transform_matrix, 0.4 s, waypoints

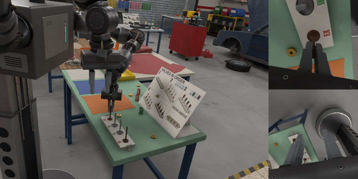R 419 -291 412, 0 0 -100, -87 -50 0, 36. L 358 156 82, 0 0 -100, -99 -16 0, 6. Base. Camera 593 -883 697, -10 91 -41, 98 16 11
right matrix: 0.501 -0.865 0.002 0.419 -0.865 -0.501 0.002 -0.291 0.000 -0.003 -1.000 0.412; gripper: 0.036
left matrix: 0.157 -0.988 0.001 0.358 -0.988 -0.157 0.001 0.156 -0.001 -0.001 -1.000 0.082; gripper: 0.006
base: 0.000 0.000 0.000

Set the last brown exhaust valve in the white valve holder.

right matrix: 0.501 -0.865 0.002 0.419 -0.865 -0.501 0.001 -0.291 0.000 -0.003 -1.000 0.412
left matrix: 0.157 -0.988 0.001 0.358 -0.988 -0.157 0.001 0.156 -0.001 -0.001 -1.000 0.079; gripper: 0.000
base: 0.000 0.000 0.001
